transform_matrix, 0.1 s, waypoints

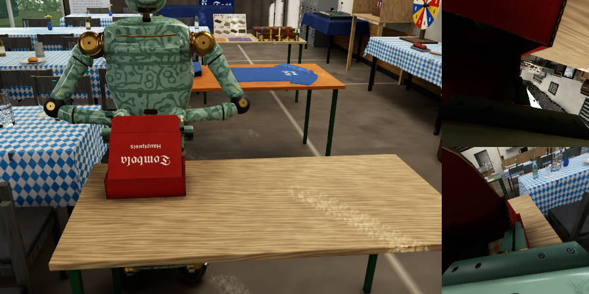R 396 -136 925, 96 -4 -27, -6 -100 -6, 2. L 397 131 925, 96 3 -28, -5 100 -5, 2. Base. Camera 1895 153 1582, -91 8 -40, 9 100 0
right matrix: 0.270 -0.062 0.961 0.396 -0.074 -0.996 -0.044 -0.136 0.960 -0.059 -0.274 0.925; gripper: 0.002
left matrix: -0.274 -0.049 0.960 0.397 -0.066 0.997 0.032 0.131 -0.959 -0.055 -0.277 0.925; gripper: 0.002
base: 0.000 0.000 0.000

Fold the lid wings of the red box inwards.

right matrix: 0.271 -0.068 0.960 0.397 -0.075 -0.996 -0.049 -0.136 0.960 -0.058 -0.275 0.925; gripper: 0.000
left matrix: -0.279 -0.052 0.959 0.397 -0.064 0.997 0.035 0.131 -0.958 -0.052 -0.281 0.923; gripper: 0.042
base: 0.000 -0.001 0.000
